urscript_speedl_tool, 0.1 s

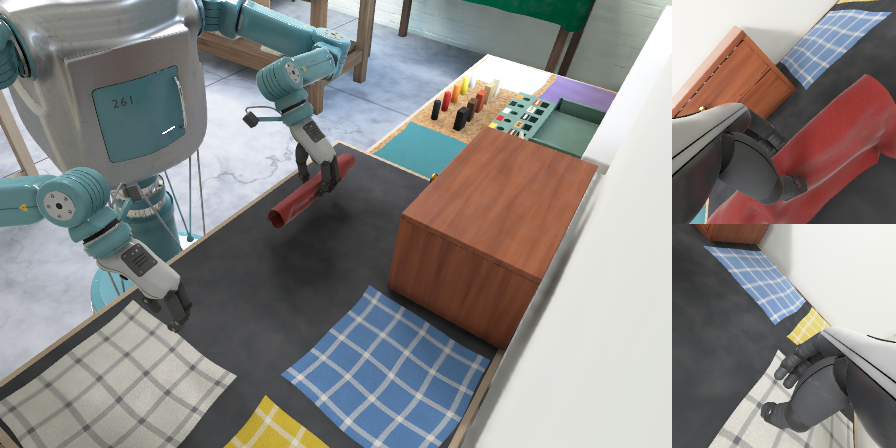R -229 611 455, 0 100 0, 86 0 -51, 30, tips 15 24 124, 21 69 125, 4 69 125. L -7 596 781, 0 100 0, -81 0 59, 23, tips 16 -26 125, 21 -64 125, 4 -63 126. Base. Camera 687, 4 67 74, 100 -6 0

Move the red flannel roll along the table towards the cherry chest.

speedl(in_tool([0.000, 0.000, 0.000, 0.00, 0.00, 0.00]), a=5) # right
rq_move(175) # right
set_thumb([0.000, 0.000, 0.000]) # right
set_index([0.000, 0.000, 0.000]) # right
set_middle([0.000, 0.000, 0.000]) # right
speedl(in_tool([-0.141, -0.071, -0.005, 0.00, 0.00, 0.00]), a=5) # left
rq_move(234) # left
set_thumb([0.000, 0.000, 0.000]) # left
set_index([0.000, 0.000, 0.000]) # left
set_middle([0.000, 0.000, 0.000]) # left
set_base([0.000, 0.000, 0.00])
